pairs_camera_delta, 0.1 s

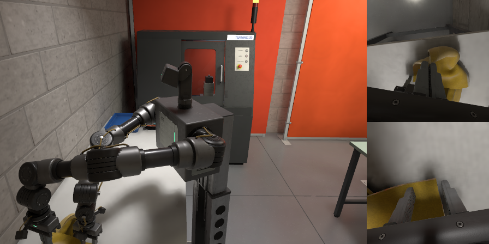R -414 539 1079, -10 91 40, 96 19 -20, 45. L -478 430 868, 0 92 39, -94 -14 31, 1. Base. Camera 934, 1 -92 -39

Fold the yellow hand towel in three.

R: position x=+0 y=+3 z=+1 rotation rx=+0.1 ry=-0.1 rz=+0.3 grip=+1 | L: position x=-1 y=+1 z=+0 grip=-1 | base forward=+0 left=+0 turn_left=+0.0
